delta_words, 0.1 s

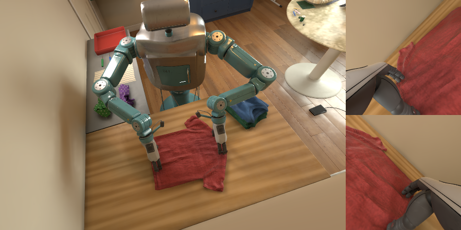R -170 802 269, 0 100 0, 22 0 -98, 77, tips 15 1 125, 21 93 126, 4 93 125. L 133 802 338, 0 100 -1, -22 1 98, 83, tips 15 2 124, 21 -96 126, 4 -96 125. Base. Camera 818, -10 83 55, 99 12 0

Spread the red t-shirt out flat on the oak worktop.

R left 1 down 2 tipaway 0 open 19t500490499i500509499m500510500 L down 2 tipaway 0 open 11t500507499i500493499m500493500 B500500500
